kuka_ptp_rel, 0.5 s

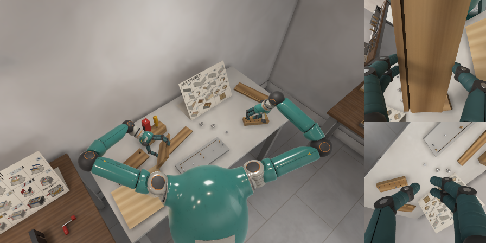R joints 92 109 -44 116 119 -85 -45, 416 -333 336, 27 23 -94, 9 96 26, 17, tips 0 -18 146, 12 17 146, -12 16 147. L joints 121 98 -111 116 161 -71 -65, 331 197 235, -38 -74 -55, -31 67 -68, 88, tips 0 55 145, 12 -51 147, -12 -51 147. Torso joints 431. Base. Camera -358 147 1403, 60 -6 -80, -12 -99 -2

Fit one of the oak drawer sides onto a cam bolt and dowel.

R: PTP_REL {A1 0.02, A2 0.06, A3 -0.01, A4 -0.04, A5 0.05, A6 0.01, A7 -0.08}
R: GRIP(17.8)
L: PTP_REL {A1 -28.70, A2 -1.63, A3 31.94, A4 5.19, A5 2.15, A6 9.79, A7 13.14}
L: GRIP(73.3)
